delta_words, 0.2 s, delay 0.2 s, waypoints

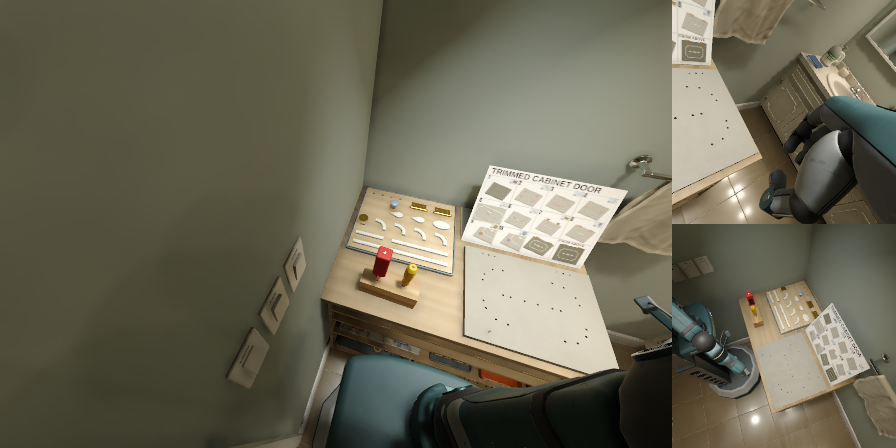R 578 513 98, 0 100 3, 98 -1 19, 13, tips 17 27 106, 17 67 108, 6 43 75. Base. Camera 837, 0 78 63, 100 0 0

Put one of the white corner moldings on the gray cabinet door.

R left 30 down 42 away 92 tipaway 5 ccw 7 tipleft 1t500499500i499500500m500500500 B500500499
